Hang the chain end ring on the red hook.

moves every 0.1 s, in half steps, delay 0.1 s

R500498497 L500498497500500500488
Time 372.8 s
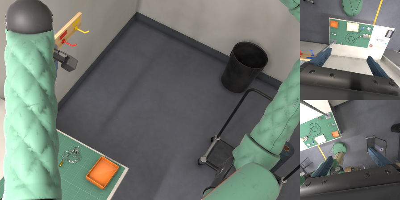C552 R570677501500600500551500586110e678669454 L470683384500600500449500414110e499664266

L512510499500498500500
L527530503500492500476
L541554510500488500500
L553576516500484500485e475516506
L557588521500482500500
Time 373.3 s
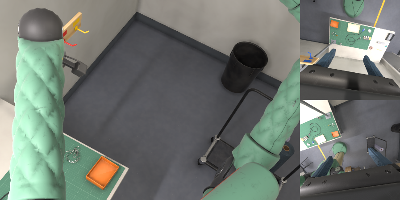C552 R570677501500600500551500586110e678669454 L477692387500600499455499411076e499664265

L550594526502482499488e465522520
L546592531502482499500e462524529
L545594532502480499487e474516536
L543594533500480500500e490504541
L539594534500482500488e496500550
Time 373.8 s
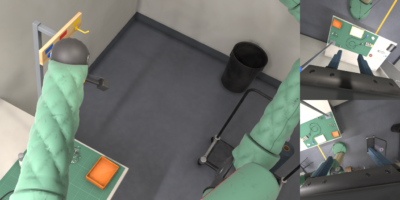C552 R569677501500600500551500586110e678669454 L489719396500600500472500404049e493668268

L537594538502482499500e495500555
L530596540502480499500e492502562
L524594542500482500500e494504568
L523598543501482502500e494506575
L520598545503480500500e494510578
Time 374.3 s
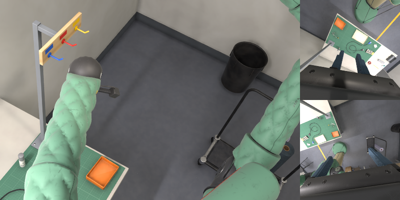C552 R570677501500600500551500586110e678669453 L497742406500600499487499401037e493667281

L518596546502480499500e496512584
L515596546502482499500e496516588
L513594547501482502500e497518590
L511596546501480502500e496522596
L507594549502482499500e496528596
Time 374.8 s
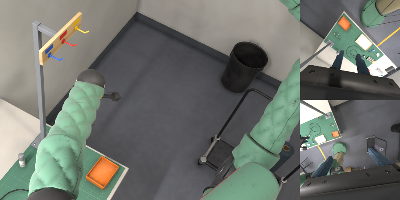C552 R570677501500600500551500586110e678669453 L501770420500600499505499400037e493669302

L505596548502482499500
L503594549501482502500
L500594552501480502500e500542600
L499594550503480500500e502546599
L497594548503482500500e499552596
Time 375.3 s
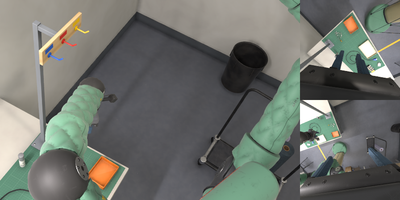C552 R570677501500600500551500586110e678669453 L502799436500600499525499403037e494677325

L496594550500482500500e499558596
L493596549500482500500e499564596
L490594549503482500500e480580583
L490594549503482500500e449604566
L489598547501480502500e431628558
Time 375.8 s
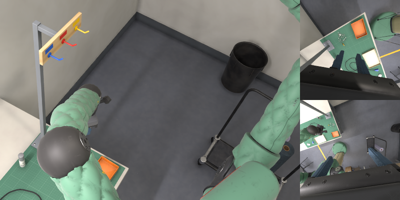C552 R570677501500600500551500586110e678669453 L501823449500600499540499408037e493691348

L488594545501480502500e443626555
L487596544503482500500e455624554
L490600544503482500500e457632550
L490598541501480502500e454642540
L488600538501480502500e466640539
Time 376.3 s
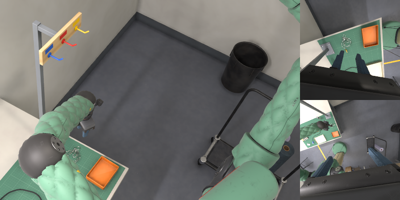C552 R570677501500600500551500586110e678669453 L497854463500600500557500418037e478721360

L485600535503482500500e477634536
L486604529500482500500e480640531
L487604524501480502500e485638523
L493598517501482502500e496620522
L495582511501486502500e499608516
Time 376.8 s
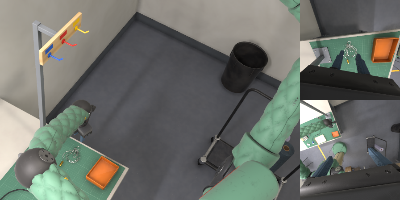C552 R570677501500600500551500586110e678668453 L494883472500600499571499430037e471755367

L496566505501488502500e499594508
L497548500503490500500
L499528498
L500508497
L502500496500500500500
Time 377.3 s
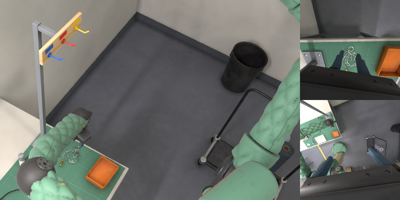C552 R570677501500600500551500586110e678669453 L493897474500600500577500436037e470772369

hold
L500496497
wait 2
L501494494
L501492494
hold
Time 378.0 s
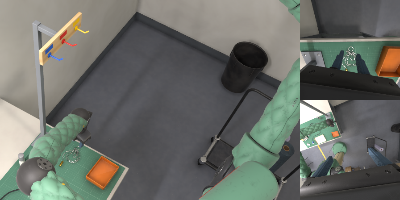C552 R570677501500600500551500586110e678669453 L493897473500600500577500436037e470772369

hold
hold
L504512499500506500500
L507526500500512500500
L507538500500516500500
